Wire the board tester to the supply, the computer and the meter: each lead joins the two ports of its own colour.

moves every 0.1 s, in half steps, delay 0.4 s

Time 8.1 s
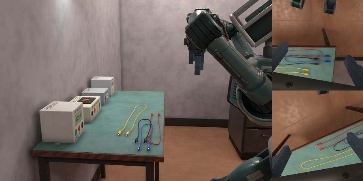C514 R574542589500600500468500405110e637504625 L565542514500600500468500405110e550500441

hold
B501499501
B503495502
B506491504
B509486507
B511482509
B514478511
B516475512
B518471514
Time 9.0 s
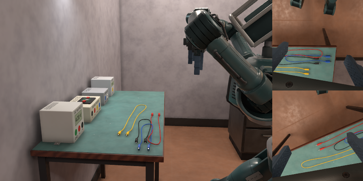C514 R572542591500600500468500405110e635504629 L564542516500600500469500405110e550500444

B520469515
B522467517
B522465517
B523464518
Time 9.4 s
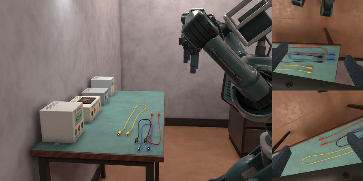C514 R566542600500600500472500404110e627504641 L561542525500600500472500404110e549500454

B524463518
B524463518
B523464518
B522466517
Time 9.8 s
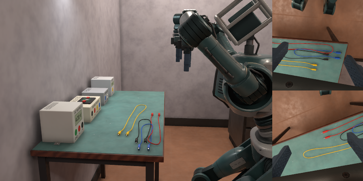C514 R557542614500600500477500403110e615504658 L556542538500600500477500403110e548500467

B521467516
B520469515
B518472514
B516475513
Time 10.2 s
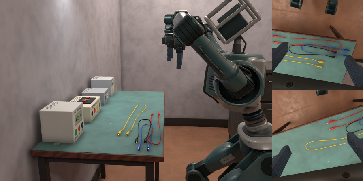C514 R546542628500600500482500402110e602504675 L549542552500600500482500402110e545500480

B514478511
B512482509
B509487507
B505491504
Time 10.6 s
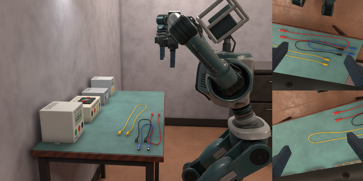C514 R537542639500600500487500401110e591504688 L543542564500600500487500401110e543500491

B502496502
hold
hold
hold
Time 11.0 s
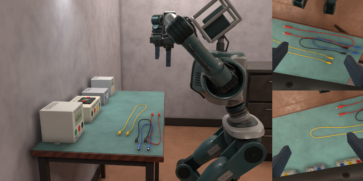C514 R531542645500600500489500401110e585504694 L539542570500600500489500401110e541500496

hold
hold
R495502497500502500500
R483506488498508501500
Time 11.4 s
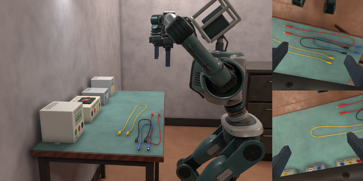C514 R531542645500600500489500401110e585504694 L539542570500600500490500401110e541500496

R469512476494516502500e474500490
R454518465491524505500e462504487
R440526453489532506500e451504480
R429534442485538504500e441508473
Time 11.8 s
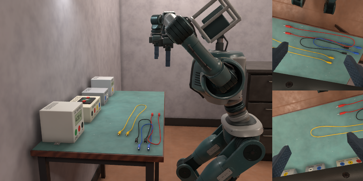C514 R531542645500600500489500401110e585504694 L540542570500600500490500401110e541500496

R420542428481544502500e430514469
R413552416478548502500e422524465
R413560403474552500500e418534460
R415568392469554496500e415546457
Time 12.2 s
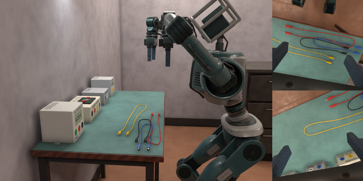C514 R519547636496600494468493405110e573504689 L540542570500600500490500401110e541500496

R420572382465556492500e417556453
R429576378462556487500e422566452
R439576377461554482500e429572452
R450574379460552478500e439576451
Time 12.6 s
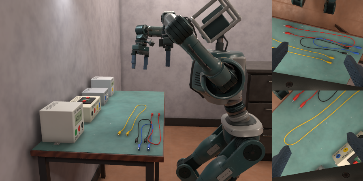C514 R500559616491597479436478426110e555511680 L539542570500600500490500401110e541500496

R461570383460550475500e449582454
R471564388462548474500e458580457
R479554402465542474500e469572461
R486544417469534476500e478564466
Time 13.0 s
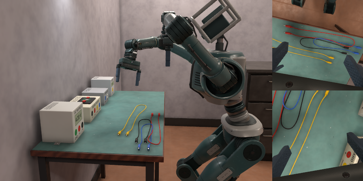C514 R486575590489590457410473466110e539526669 L539542570500600500490500401110e541500496

R491534436475528479500e485552471
R494524451482522484500e491538479
R498516468487514490500
R499508486493506495500
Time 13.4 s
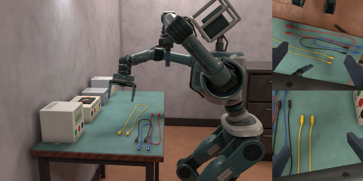C514 R480589567488577438401488504110e532542660 L539542570500600500490500401110e541500496

hold
hold
hold
R501514494500500500478
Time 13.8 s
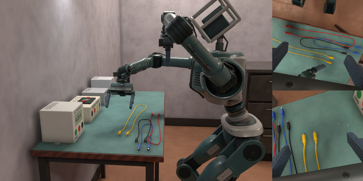C514 R479594558487571431402500518110e530548656 L540542570500600500490500401110e541500496

R500532487500500500460
R501552479500500500460
R503560475501500502460
R504552479501500502460
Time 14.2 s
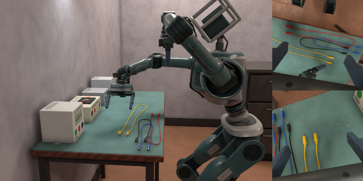C514 R479595557487571430402500519110e530549656 L540542570500600500490500401110e541500496

R502536486500500500460
R499520493500500500460
R500506497500502500461
hold
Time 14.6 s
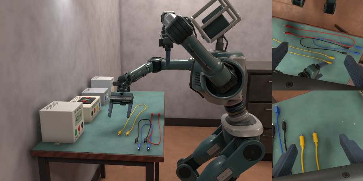C514 R479606552487571431402500518074e529555651 L539542570500600500490500401110e541500496

hold
hold
hold
R501510492500498500500
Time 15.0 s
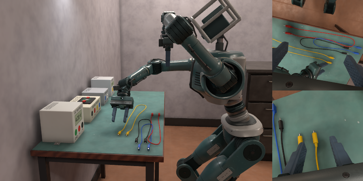C514 R479609551486571431402500519038e529556650 L539542570500600500490500401110e541500496

R501522479
R504536466
R503544465
R503542472498498501500
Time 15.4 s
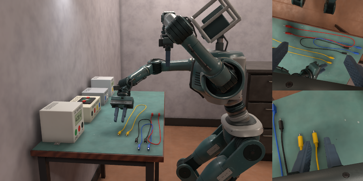C514 R479609551487571431402500519026e529557649 L540542570500600500490500401110e541500496

R500532484
R499516493500500500500
R500504497
hold
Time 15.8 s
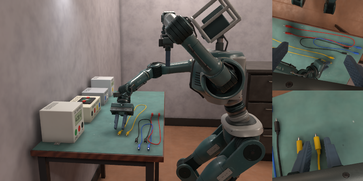C514 R480617545487571431402500518026e529561644 L539542570500600500490500401110e541500496

R500500503500500500475
hold
R500500500
hold
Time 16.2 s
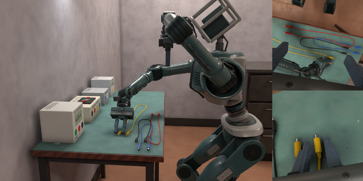C514 R480620543488571430402500517026e529564641 L539542570500600500490500401110e541500496

hold
hold
hold
hold
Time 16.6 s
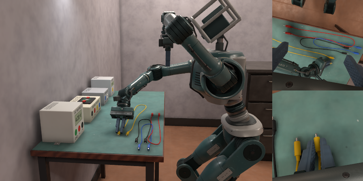C514 R480620543488571430402500517011e529564641 L539542570500600500490500401110e541500496

R498480514500502500500
R496458534500506500500
R493440559500510500500
R493434579500516500500
R492448600500522500500
R495472613500524500500e529448592
R494490622500526497500e538456590
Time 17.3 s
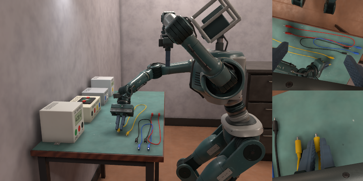C514 R479614548485571431402500521011e529558649 L539542570500600500490500401110e541500496

R492498623500528497500e542470586
R494500622500528500500
R494502622500530500500
R494502622502530499500
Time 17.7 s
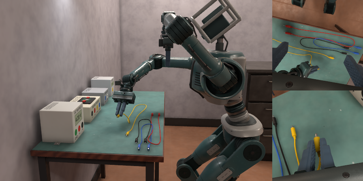C514 R478605571473570434407499537011e535546669 L539542570500600500490500401110e541501496

R492500623502528499500
R492500623500528500500
R492502623500528500500e559494553
R494500622500528500500
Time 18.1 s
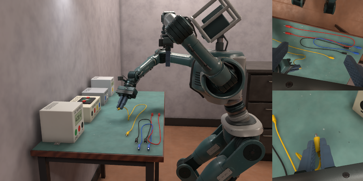C514 R477605598460570441418500557011e547541686 L539542570500600500490500401110e541500496

R492500623500528500500
R492500623502528499500
R494502625502530499500
R492500623500530500500e552502528
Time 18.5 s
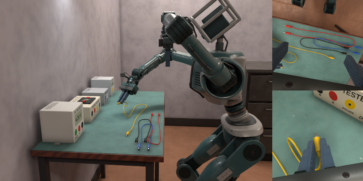C514 R475605626448570451432500573011e560541699 L539542570500600500490500401110e541500496

R494500625500530500500e544500521
R492500623500528500500
R494502625502528499500
R494500625503530500500
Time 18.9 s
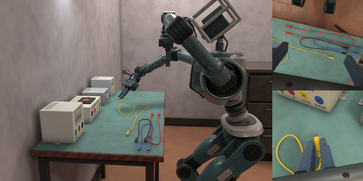C514 R475605653439571464450500586011e573543706 L539542570500600500490500401110e541500496

R494500625501530502500
R494500625500530500500
R494500625500530500500e510500503
R495500623500528500500
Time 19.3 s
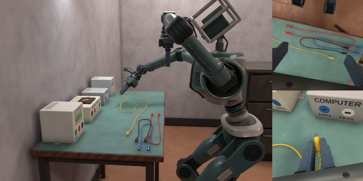C514 R473605680433571478470500595011e581545710 L539542570500600500490500401110e541500496

R491502621500528500500
R479516613502526499500
R463526595503522500500
R457532559501514502500
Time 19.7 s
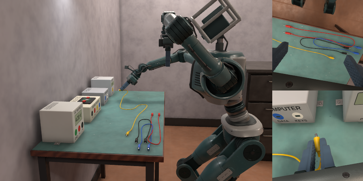C514 R472605708429570494492501600011e584546711 L539542570500600500490500401110e541500496

R460530524500506500500
R474518505
hold
R500500500
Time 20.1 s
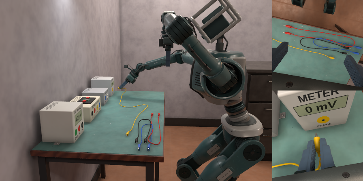C514 R467609730430571506509500600011e574550707 L539542570500600500490500401110e541500496

hold
hold
R493498498
R489494499
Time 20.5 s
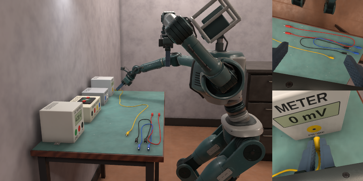C514 R463612732430571507510500599011e570552705 L539542570500600500490500401110e541500496

R486496498
R486498501
R486500501501500502500
R484498502500500503500
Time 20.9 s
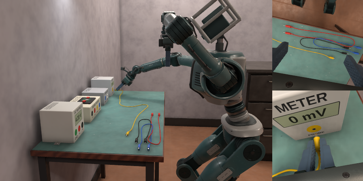C514 R462611732430571507510500599011e569552705 L540542570500600500490500401110e541500496

R481498502501500504500
R478498502
R474498503501502504500
R472496504
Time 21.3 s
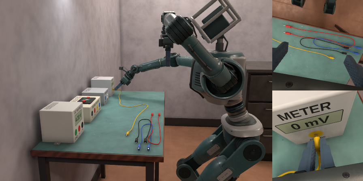C514 R460611732430571507510500599011e566553703 L540542570500600500490500401110e541500496

R477496503
hold
R487498503502502506500
R497500502501502504500
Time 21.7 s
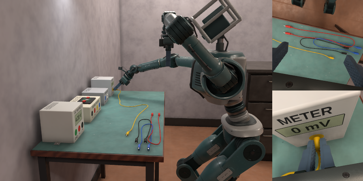C514 R458611732430571506510501600011e564554702 L540542570500600500490500401110e541500496

R498500501
hold
R496500501501500502500
hold
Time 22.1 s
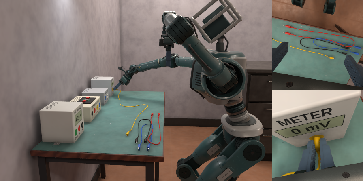C514 R458611732430571507510501599011e565553702 L540542570500600500490500401110e541500496

R496500501501500502514
hold
R497498500500500500500
R508478497
R520456490500498500500
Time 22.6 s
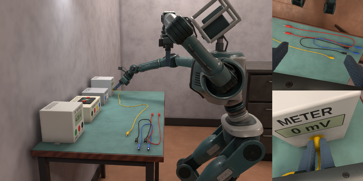C514 R458611732430571507510500599012e565553703 L540542570500600500490500401110e541500496

R530444461500490500500
R535444424498482501500e557460527
R531466397500474500500e546472520
R524490379499468498500e531484511
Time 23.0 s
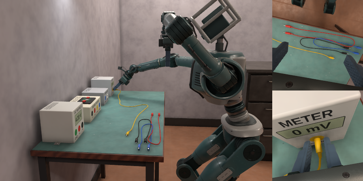C514 R458609732430571507510500599025e566552703 L539542570500600500490500401110e541500496

R519502373499466498500
R520502370500468500500
R520500370500468500500
R520500370500466500500
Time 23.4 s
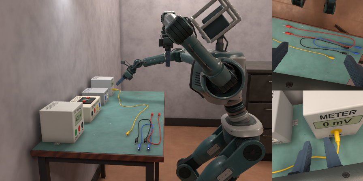C514 R465598714429570496495500600025e578544709 L540542570500600500490500401110e541500496

R518502371500466500500
R519502373499466498500e476488489
R521502374499468498500
R521500371500468500500
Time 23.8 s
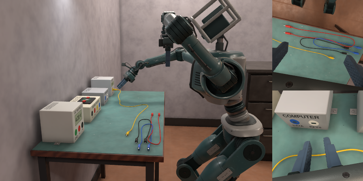C514 R469599686432571479471500596025e579543709 L540542570500600500490500401110e541500496

R521502371500468500500
R521500374498468501500
R521500374498466501500e451490470
R519500376500468500500e446490464
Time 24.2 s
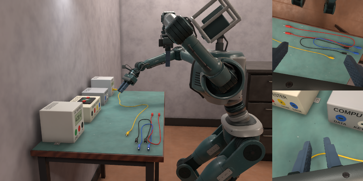C514 R474599658440571463448500586025e572541706 L539542570500600500490500401110e541500496

R521500374500468500500e441498457
R521502374499468498500e440504453
R521500374500468500500e441502447
R521500374500468500500e440506440
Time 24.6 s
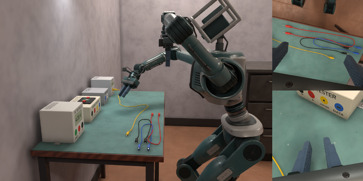C514 R478599630450570449429500570025e561539699 L540542570500600500490500401110e541500496

R521500374500468500500e441512435
R519502376498468501500e443514428
R520504377498468501500
R520506377500470500500
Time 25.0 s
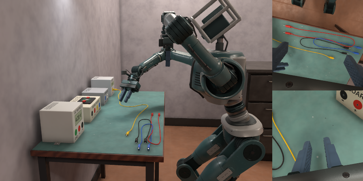C514 R482599601464571439414500551025e548540687 L539542570500600500490500401110e541500496

R518518381500478500500
R519530391500486500500
R514532418498492501500
R508528445
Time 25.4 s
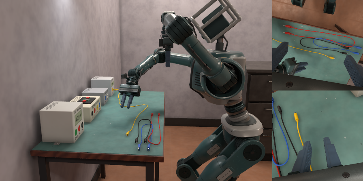C514 R486600574480571432404500528025e536544670 L539542570500600500490500401110e541500496

R503516475
R499504493
hold
hold
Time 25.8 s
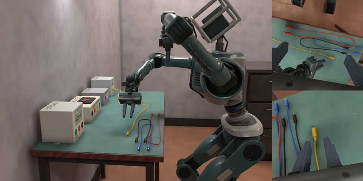C514 R490606553487571430402500518025e530549654 L539542570500600500490500401110e541500496

R500512490
R500526477
R500542467502500499500
R499550463
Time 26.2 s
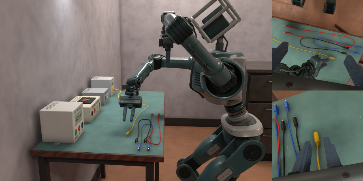C514 R490607550487570430402500518025e530549654 L539542570500600500490500401110e541500496

R499544470
R499532483
R499518493
hold
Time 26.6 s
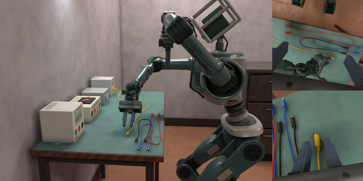C514 R490616544487571431402500518025e528554646 L539542570500600500490500401110e541500496

hold
R500500500500500500475
hold
hold
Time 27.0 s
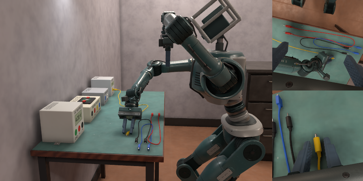C514 R490620541487571431402500518025e528557643 L539542570500600500490500401110e541500496

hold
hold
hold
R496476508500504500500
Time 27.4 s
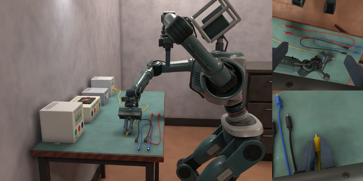C514 R490620541487571431402500518011e528557643 L539542570500600500490500401110e541500496

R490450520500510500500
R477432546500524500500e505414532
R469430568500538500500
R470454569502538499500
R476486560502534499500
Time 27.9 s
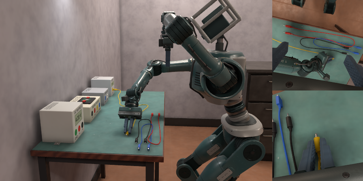C514 R489617543485571431402500521011e528553646 L539542570500600500490500401110e541500496

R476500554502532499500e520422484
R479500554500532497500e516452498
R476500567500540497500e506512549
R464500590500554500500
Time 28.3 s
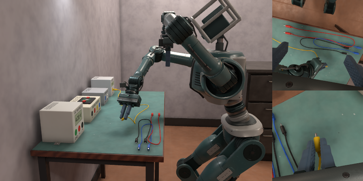C514 R483605556469571437410500544011e532530650 L540542570500600500490500401110e541500496

R452500607498564501500
R451500615500568500500e511530553
R452500617500570500500e511514537
R453500618500570500500e507508522
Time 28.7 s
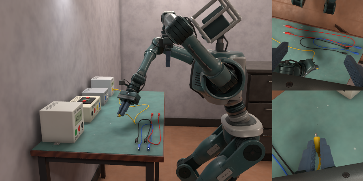C514 R478605570453572449427500568011e534529658 L540542570500600500490500401110e541500496

R448506615502568499500
R438518605502560499500
R437528578501546502500
R445532543501524502500
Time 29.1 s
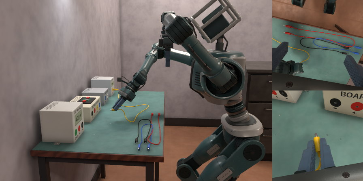C514 R468605595433571478470501595011e536534668 L539542570500600500490500401110e541500496

R461524515500508500500
R482512504e494502487
Re498496494
hold
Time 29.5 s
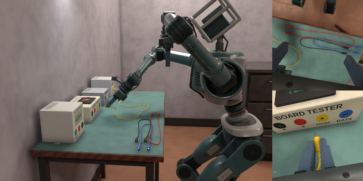C514 R455609616430571507509500600011e534540666 L539542570500600500490500401110e541500496

hold
R492498503500500490500
R485494507498500481500
R482492504499500486500
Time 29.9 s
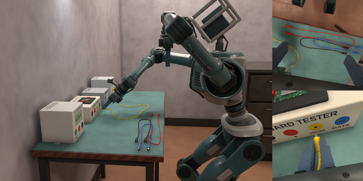C514 R451611617430571507511500599011e534540665 L540542570500600500490500401110e541500496

R486496501
R486498501
R486498501500500503500
R484498502
